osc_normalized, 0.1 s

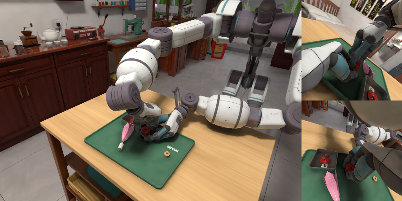R 804 -262 50, -10 -14 -98, -90 44 3, 20, tips 23 29 153, 23 83 154, 9 56 78. L 800 -258 19, 57 -69 -45, -77 -64 -1, 20, tips 25 -29 153, 23 -84 155, 9 -56 78. Camera 1335 80 548, -74 -46 -50, -54 84 3

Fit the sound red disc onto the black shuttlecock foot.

[-0.001, 0.002, -0.003, 0.000, 0.000, 0.000, 0.92, 0.000, 0.000, 0.000, 0.000, 0.000, 0.000, 0.000, 0.000, 0.000, 0.000, 0.000, 0.000, 0.000, 0.000, 0.000, 0.91, 0.000, 0.000, 0.000, 0.000, 0.000, 0.000, 0.000, 0.000, 0.000]
